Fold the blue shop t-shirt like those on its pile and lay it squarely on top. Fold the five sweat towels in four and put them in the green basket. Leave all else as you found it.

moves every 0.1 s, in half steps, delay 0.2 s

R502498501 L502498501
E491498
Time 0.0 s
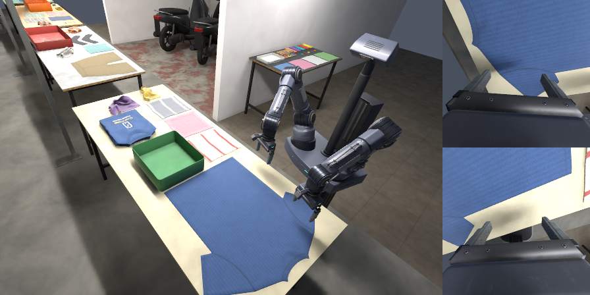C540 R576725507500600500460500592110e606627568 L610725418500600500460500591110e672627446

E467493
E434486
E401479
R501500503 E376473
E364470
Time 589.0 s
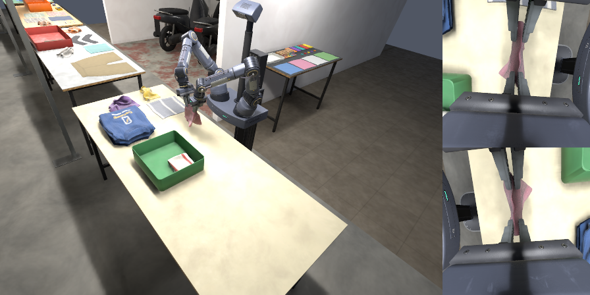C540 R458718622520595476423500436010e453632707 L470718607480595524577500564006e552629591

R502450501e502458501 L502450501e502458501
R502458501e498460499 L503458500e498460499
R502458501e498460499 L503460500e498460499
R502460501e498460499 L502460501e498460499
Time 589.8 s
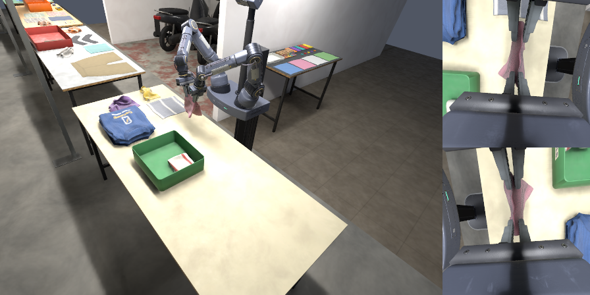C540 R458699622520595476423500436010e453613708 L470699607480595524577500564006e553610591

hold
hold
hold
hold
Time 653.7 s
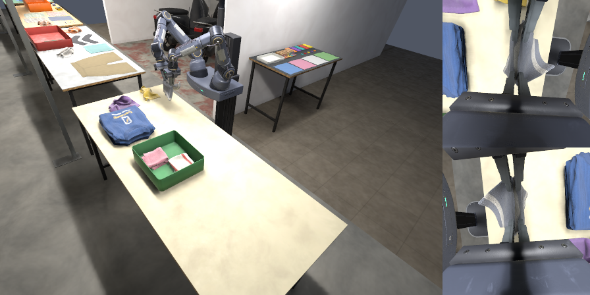C540 R411701678526591469423500436008e398616769 L423701663487598517577499563007e500607651

hold
hold
hold
hold
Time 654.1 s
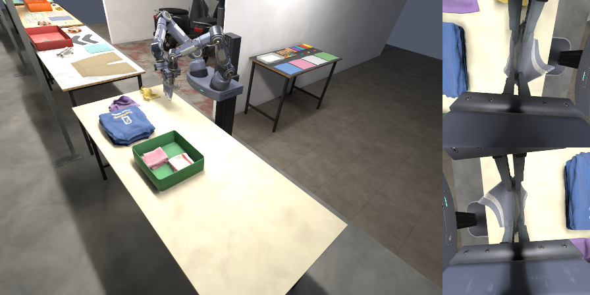C540 R411701678526591469423500436008e398616769 L423701663487598517577500563007e500607651

hold
hold
hold
hold
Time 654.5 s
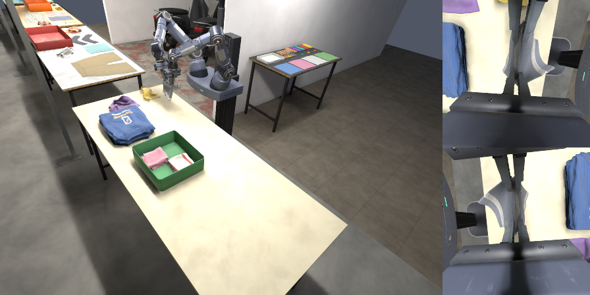C540 R411701678526591469423500436008e398616769 L423701663487598517577500563007e500607651

B500501500
B502504500
L503498500 B504511500
B506518500
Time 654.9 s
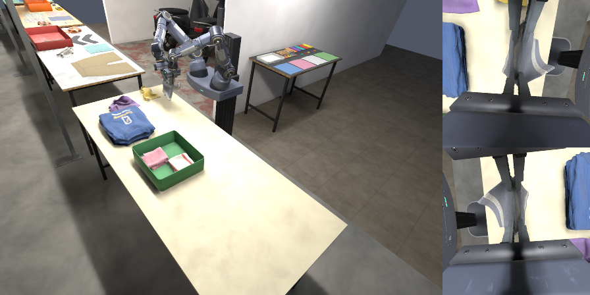C540 R411701678526591469423500436008e398616769 L423701663487598517577500563007e500607651

B508525500
B511531500
B513537499
R502498501 B516543499
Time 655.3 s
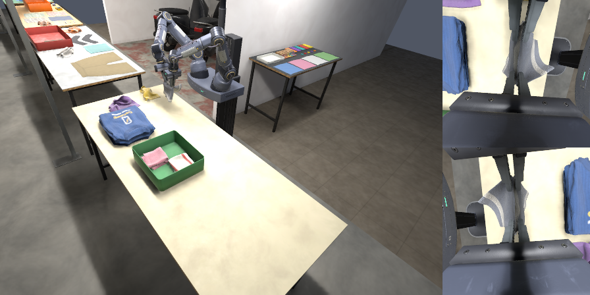C540 R414701672526591468423500436008e401617762 L426701656487598516577500563007e503607644

B517547500
B519552500
B520556500
B522562499
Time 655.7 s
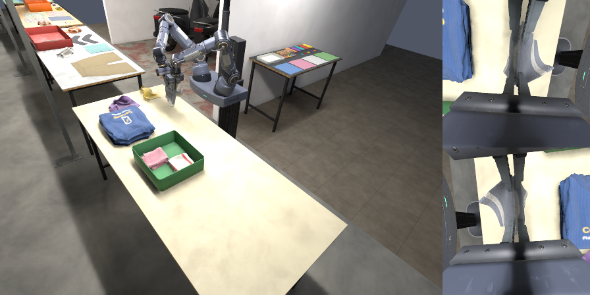C540 R420701654526591468423500436008e407616744 L432701639487598517577500563007e509607626

B523566499
B524567500
B524568500
B524569500
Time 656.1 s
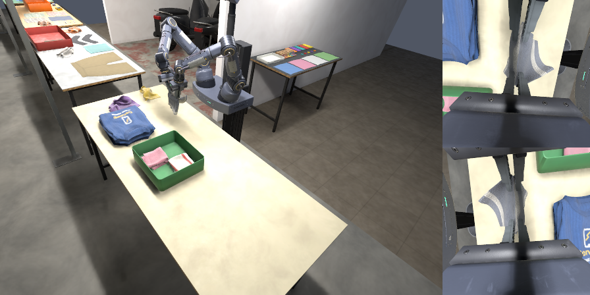C540 R429701629526591468423500436008e417616719 L441701613487598517578500563007e519607601

B525570499
B525570499
B525569499
B523566500
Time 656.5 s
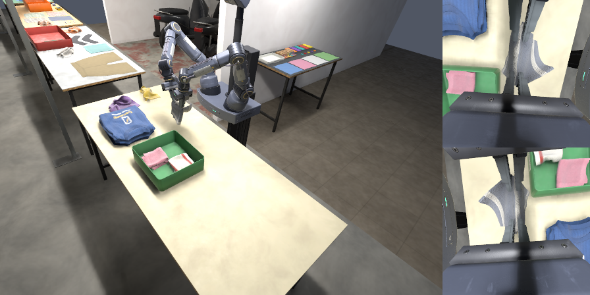C540 R440701600526591468423500436008e427616690 L452701585487598517578500563007e529607572

B522564500
B522562500
B520557500
B519554500
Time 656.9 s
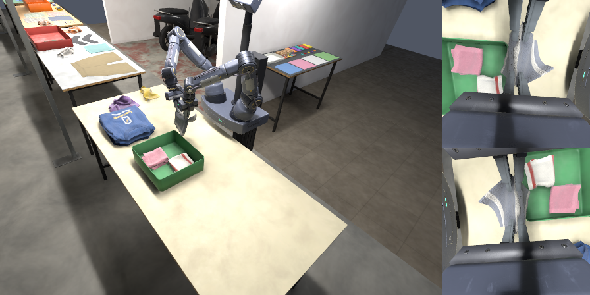C540 R450701571526591468423500437008e438616662 L463701556487598517578500563007e540607543

B517548499
B516543499
B513537500
B511532500
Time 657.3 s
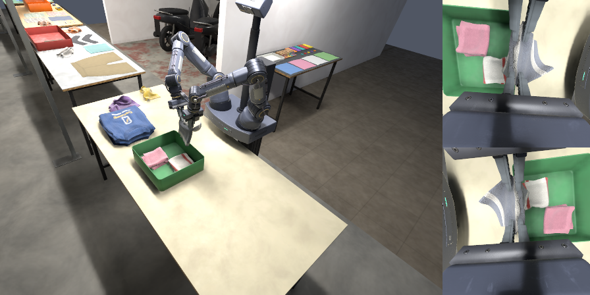C540 R459701548526591469423500437008e446616639 L471701533487598517578500563007e548607520

B509525500
B507518500
B504511500
hold
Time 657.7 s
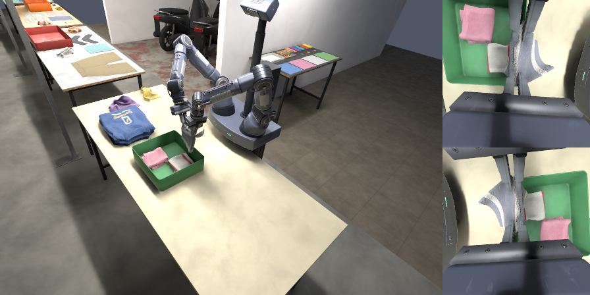C540 R464701534526591469423500437008e451616625 L476701519487598517578499563007e553607507

hold
hold
hold
hold
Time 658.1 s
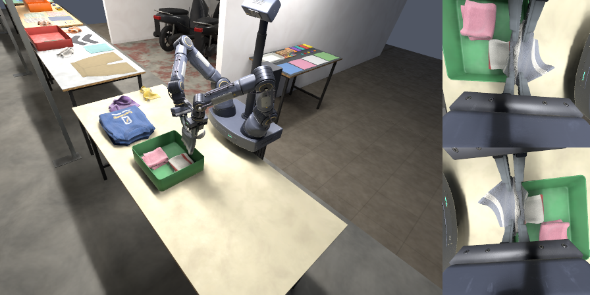C540 R465701531526591468423500437008e452616622 L477701516487598517578500563007e554607504

hold
hold
hold
hold
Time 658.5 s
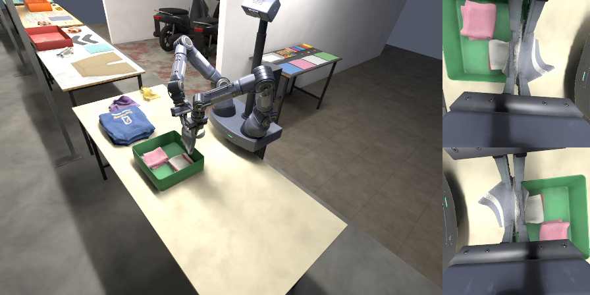C540 R465701532526591468423500437008e452616622 L477701516487598517578499563007e554607504

hold
hold
hold
hold
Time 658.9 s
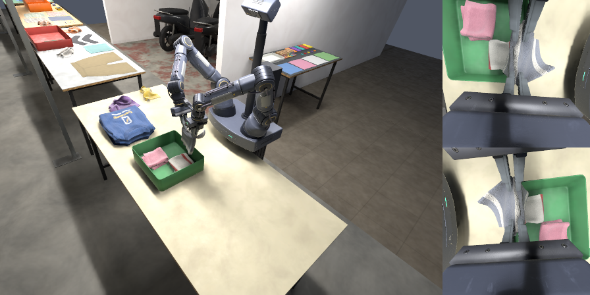C540 R465701532526591468423500437008e452616622 L477701516487598517578500563007e554607504

hold
hold
hold
hold
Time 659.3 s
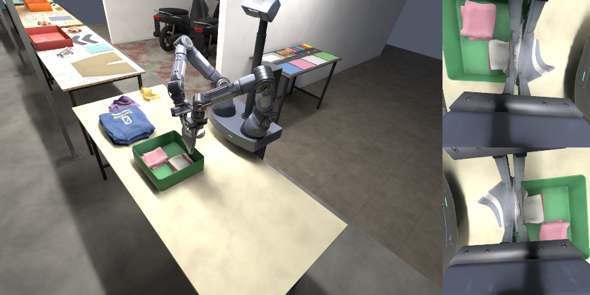C540 R465701532526591468423500437008e452616622 L477701516487598517578500563007e554607504

hold
hold
hold
hold
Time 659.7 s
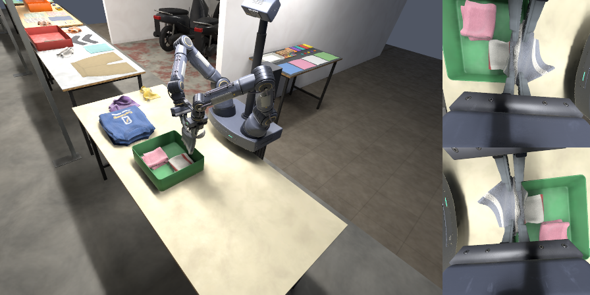C540 R465701532526591468423500437008e452616622 L477701516487598517578500563007e554607504

hold
hold
hold
hold
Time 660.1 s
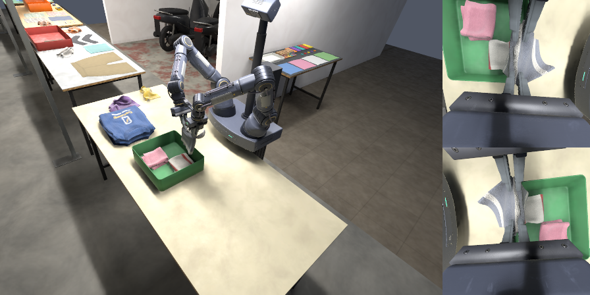C540 R465701532526591468423500437008e452616622 L477701516487598517578500563007e554607504

hold
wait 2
R506498505 L506498505
R512500507501500498500 L512500507501500498500
R522500515503500497500 L523500513503500497500
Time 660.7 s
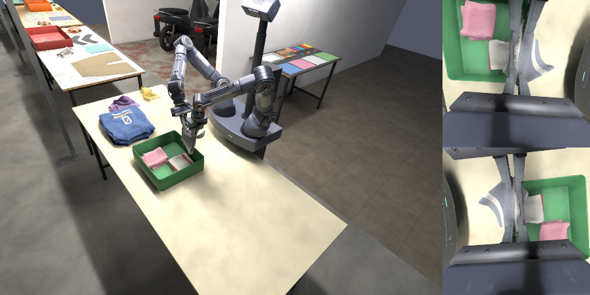C540 R465701532526591468423500437008e452616622 L477701516487598517578500563007e554607504

R531500519504500495500 L532500518503500497500
R537502524504500495500 L538502523504500495500
R540506527505500494500 L541506525503500493500
R539510529508500491500 L541510528506500489500
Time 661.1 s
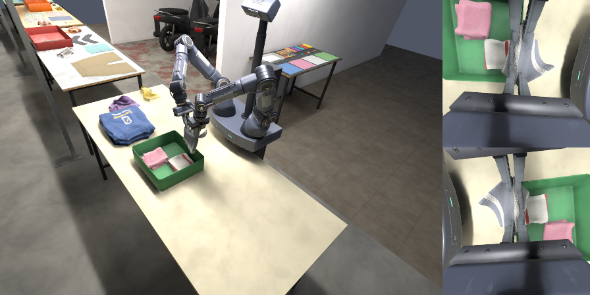C540 R469701534528591470423503437008e453615623 L481701519488598518578497563007e556606504

R537516527510500490500 L538516526508500491500
R530528524510500490500 L531528522509500489500
R523538519509500489500 L525538517509500489500
R517544514509500489500 L518544512507500488500
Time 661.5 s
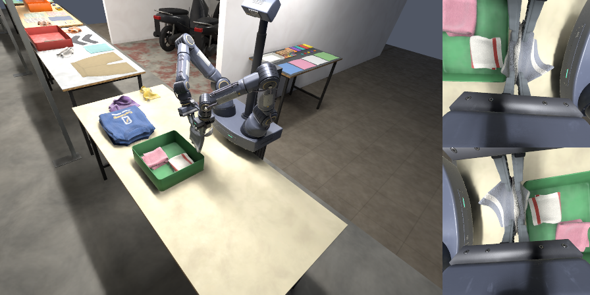C540 R476704540533591474423510437007e454614624 L489704524494597522577490563007e558605505

R512544510508500491500 L514544508506500489500
R508544506508498491500 L511544506508500491500
R502542504508498491500 L506542502508500491500
R491536495509500492500 L493536492508500491500
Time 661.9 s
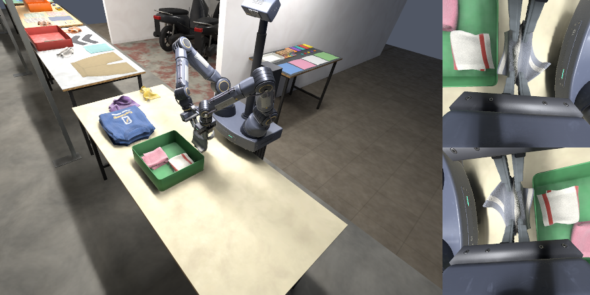C540 R480713542540589479424520438007e450619621 L492713527502596528576481562007e553609502

R478530485509500492500 L481530482508500491500
R472522477506500492500 L473524476506500492500
R470518476505500494500 L469520475505500494500
R469516475 L469516475502500494500
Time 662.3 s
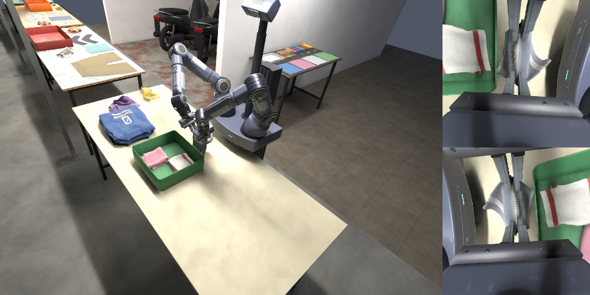C540 R478721541546588485426528439007e444627615 L491721526508594534574472561007e545615497

R467514474503500497500 L467514474
R467512474503500497500 L467512474501500498500
R467510474 L469510472503500497500
R467508474501500498500 L467508471
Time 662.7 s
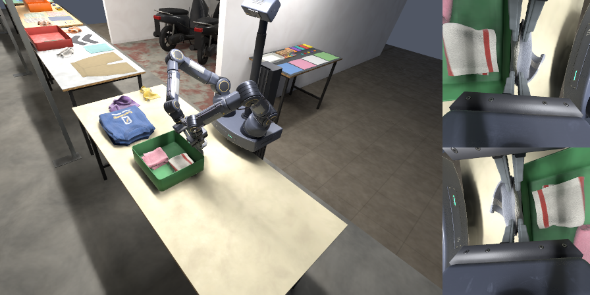C540 R471725535549586487427533440007e440634610 L484725520512593536573467560007e538622494

R468508476503500497500 L467506474501500498500
R474504482 L475504480501500498500
R483502486 L484502485
R492500494502500501500 L493500492
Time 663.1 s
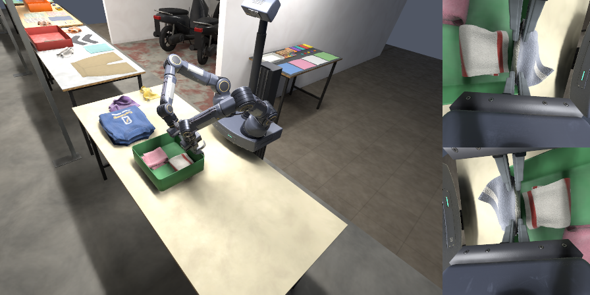C540 R464727529551585489428535440007e438639605 L476727514513592538572465560007e533628492

hold
R502498501
hold
hold
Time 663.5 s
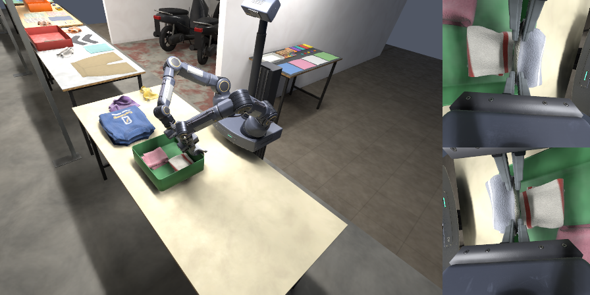C540 R461728527551585489428536441007e438641603 L474727512514591538572465559007e531630492

hold
hold
hold
hold
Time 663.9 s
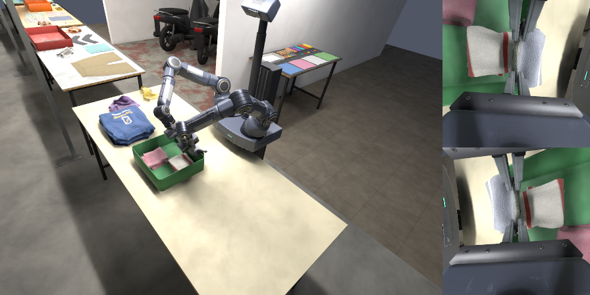C540 R461727527551585489428536441007e438641603 L474727512514592538572465559007e531630492

R503492503 L503492503
R503484503 L503484503
R505474507500500503500 L505472507500500503500
R508464509499500504500 L507464508499500504500
R508454512498500506500 L508454512498500506500
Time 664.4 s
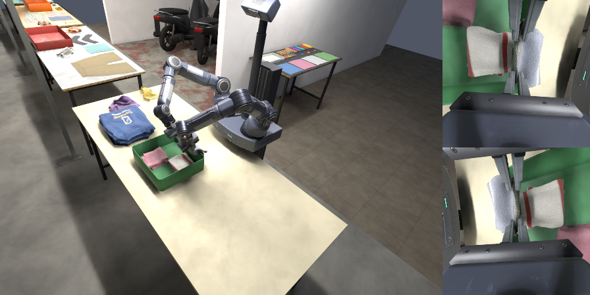C540 R461726527551585489428535441007e438640604 L474726512514592538572465559007e532629492

R509450518497498507500 L510448516497500507500
R511452524498498509500 L511452522498500509500
R512456530498498509500e518466532 L513456528498500509500
R510464539501498508500 L510466539500498510500
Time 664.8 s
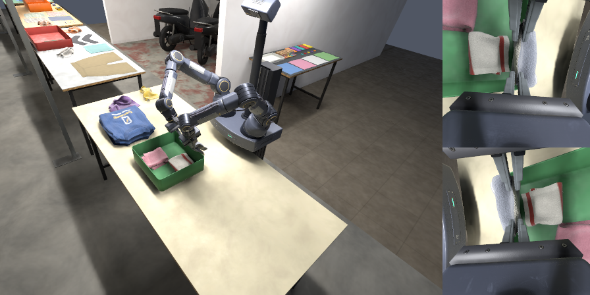C540 R463719529548587488426532440007e442632608 L475718514510592537573468560007e537622494

R507474549504498511500 L507474549503498513500
R503482554506498512500 L505482555504498511500
R502488555504496511500 L502486555505498509500
R498490557505496509500 L498490557505498509500
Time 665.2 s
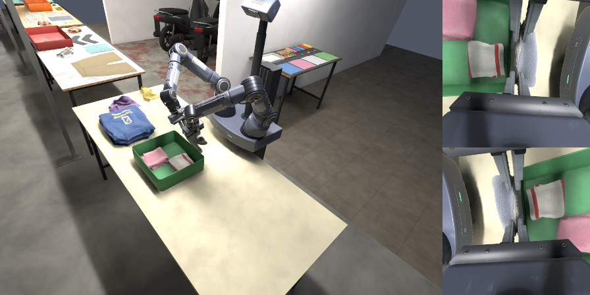C540 R465710538541590488425526439007e446624616 L477710522502593537575474561007e544616497

R495492557505498509500 L496492556505498509500
R493494556505498509500 L496494556505498509500
R493500556507498508500 L493498556505496509500
R492508555508498506500 L492508555505498507500
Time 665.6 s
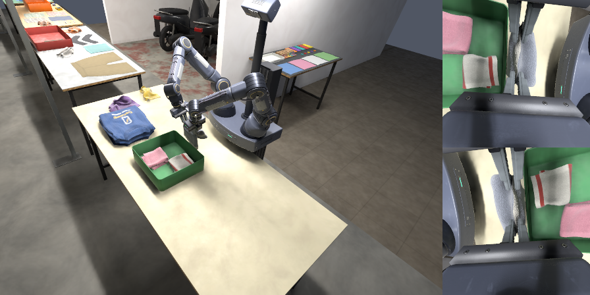C540 R464708549534594492424522439007e451617624 L476708534495592540576477561007e545613499

R490516554507498503500 L491516552507498503500
R491526549507496503500 L491524547509498502500
R491534544509498502500 L492532542509498502500
R490540528510498500500 L491540527509498502500
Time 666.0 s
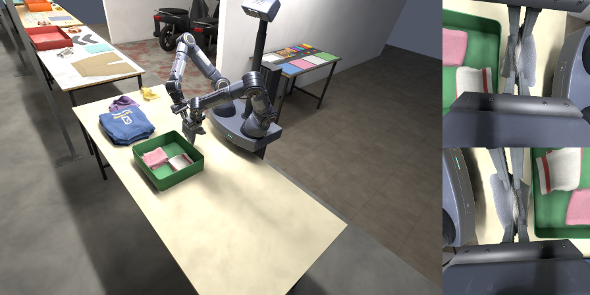C540 R462709561530595497424522438007e455614630 L474709546490589544575478562007e543614501

R488542511510498498500 L490544510508500499500
R482542493509498495500 L482542491509500495500
R474536482508500493500 L474536479506500492500
R467528474507500495500 L469528472505500494500
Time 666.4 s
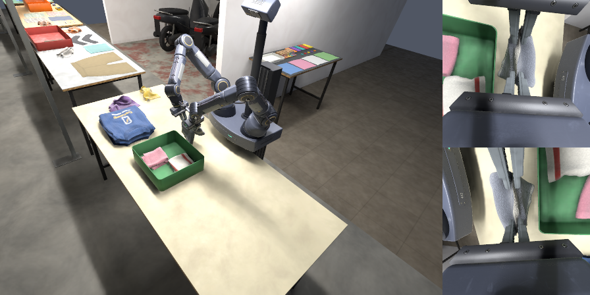C540 R459718567531595503425526439007e452617628 L472718552489586549575474561007e536620499

R464522471505500497500 L467522471504500495500
R463516470 L464518468503500497500
R462514467503500497500 L462514467503500497500
R462512467 L462510467503500497500
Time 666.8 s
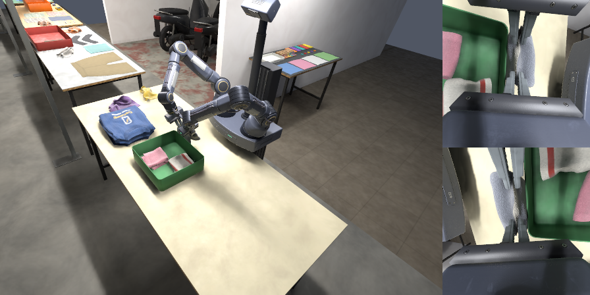C540 R452724562535593508427533440007e445626621 L465724547493584553573468560006e529629495

R463508470503500497500 L462508467503500497500
R470504476 L470504473
R481502485 L481502482
R492500494
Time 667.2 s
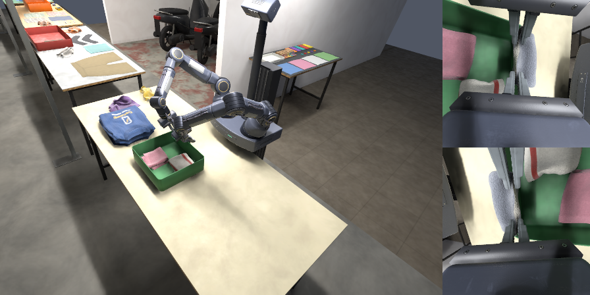C540 R444727555537592509428535441007e440633614 L456727540495583555573465559006e524636494

R498498499
L503498500
hold
hold
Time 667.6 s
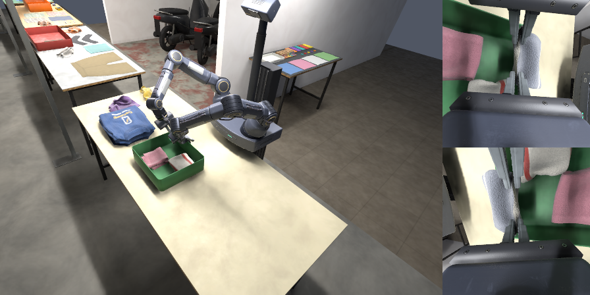C540 R441728552537592510428535441007e439635612 L453727537496583555573465559006e522638494

hold
hold
hold
R498500499 L500500497501500498500
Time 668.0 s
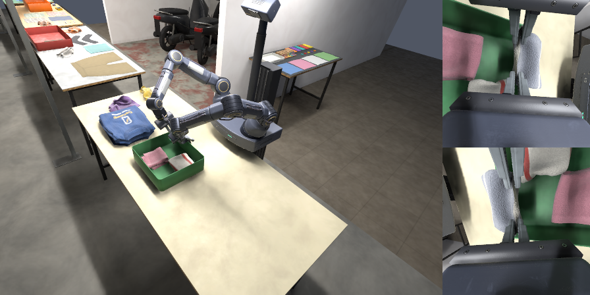C540 R441727552537592510428535441007e439635612 L453727537495583555573465559006e522638494

R497502495 L497502495
R493506492 L495506491
R492510488503500500500e488524486 L490508487
R487514484 L487512484
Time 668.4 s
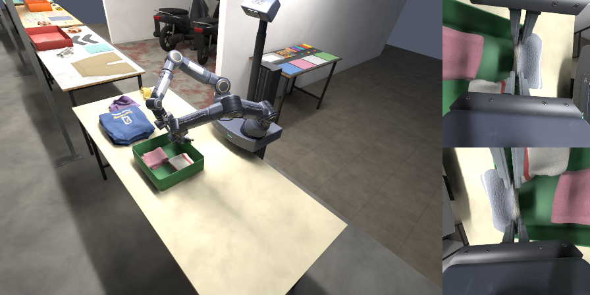C540 R440728552537592510428535441007e439635612 L453728537496583556572464559006e522639494

R484514482 L487514482
R485516483 L487516482501500498500
R485516483 L487516482
R484516485501500498500 L484516482
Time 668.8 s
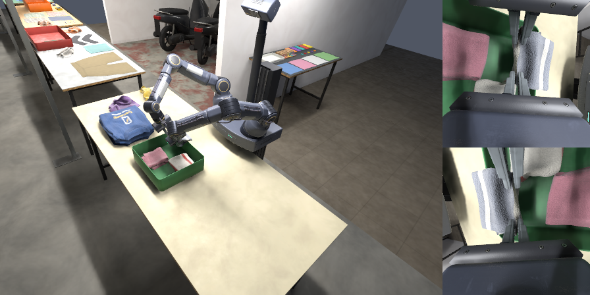C540 R437731549538592511428536441007e437640608 L450730533496583556572464559006e520642493

R484518485 L485518483
R484518485 L484518485
R486520486 L486518486501500498500
R487520487 L486520486
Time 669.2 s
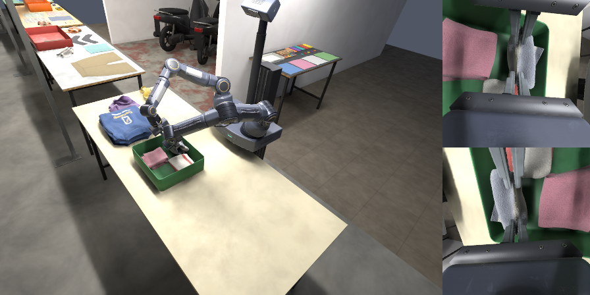C540 R434734545539592511428537442007e436645604 L446734530497583556572463559006e517648493

R487520487501500498500 L486522486
R487522487 L488522486
R486522489 L489522488501500498500
R484522487 L487520487
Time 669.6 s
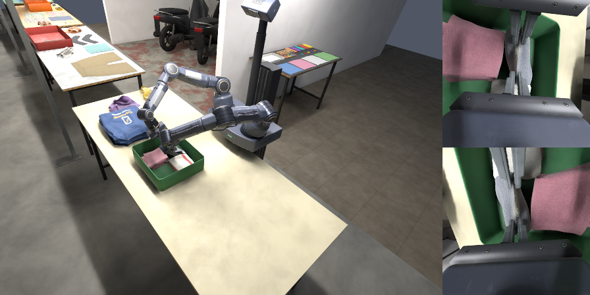C540 R430739542539591511428538442007e435650600 L443739526497582557572462558006e514654494

R486520489503500500500 L487520487
R488518490 L489518488
R489516491 L490516490
R492510494 L493510492
